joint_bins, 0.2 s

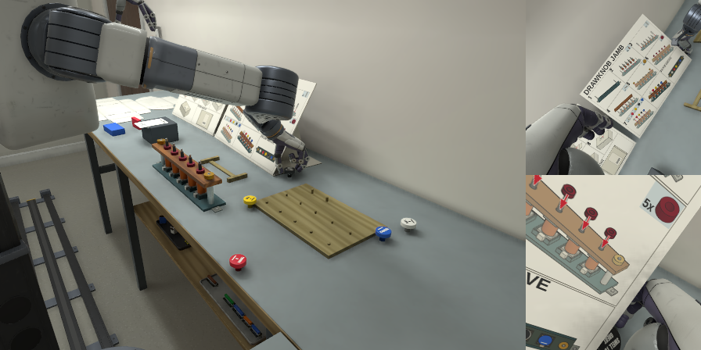R joints 71 29 -98 77 37 -69 96, 657 -189 30, 0 0 -100, 87 -50 0, 43, tips 15 17 124, 24 76 125, 6 76 126, -10 40 66, -21 40 60. L joints 95 74 -64 96 105 -85 -14, 511 377 432, 0 0 -100, -77 64 0, 96, tips 15 12 123, 21 -106 124, 4 -106 125, -13 -107 122, -28 -104 102. Torso joints 805. Base. Camera -201 -862 509, 67 61 -42, 68 -74 -1

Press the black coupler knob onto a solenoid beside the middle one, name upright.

128 128 128 128 128 128 128 115 128 128 128 128 128 128 128 128 128 128 128 128 128 128 128 128 128 128 128 128 128 128 255 128 128 128 128 128 128 128 128 128 128 128 128 128 128 128 128 128 128 128
